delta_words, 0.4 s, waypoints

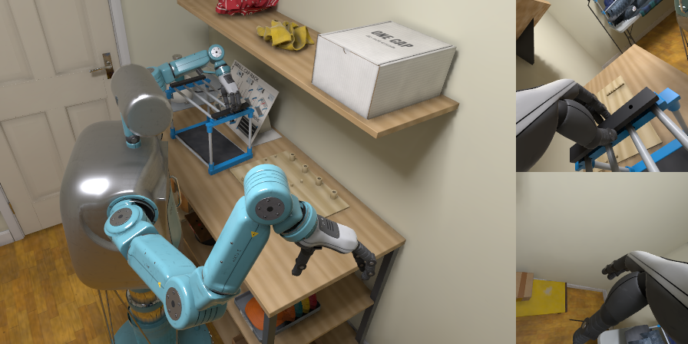R 149 568 448, 9 100 0, 100 -9 -2, 96, tips 15 -12 123, 21 106 124, 4 106 125. L -82 823 1460, 4 100 -7, -64 8 76, 19, tips 15 -28 125, 21 -61 126, 5 -62 125. Base. Camera 1122, 2 62 78, 100 -4 0

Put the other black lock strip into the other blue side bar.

R right 0 L down 2 cw 1 close 15t502478493i499515494m500505498
